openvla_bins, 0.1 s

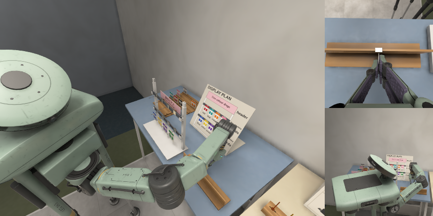R 214 305 744, -26 87 41, -50 -49 71, 1. Base. Camera 747, -7 -80 -60

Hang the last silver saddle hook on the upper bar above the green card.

128 124 125 128 128 128 0 128 128 128
